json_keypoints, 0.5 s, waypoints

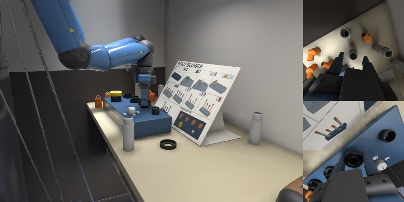R 455 27 99, 0 0 -100, -32 -95 0, 57. L 513 380 141, 7 13 -99, 88 -48 0, 60. Base. Camera 238 -887 330, 25 94 -24, 97 -26 1
{"right": {"points": [455.7, 26.3, 219.0, 467.6, 63.2, 99.1, 443.4, -9.7, 98.9]}, "left": {"points": [504.0, 364.4, 259.6, 547.6, 360.9, 141.0, 478.0, 399.4, 140.9]}, "base": [0.0, 0.0, 0.000]}

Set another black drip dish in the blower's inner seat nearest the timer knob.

{"right": {"points": [454.9, 26.5, 204.4, 466.3, 61.4, 84.6, 443.5, -7.1, 84.3]}, "base": [0.1, 0.0, 0.000]}
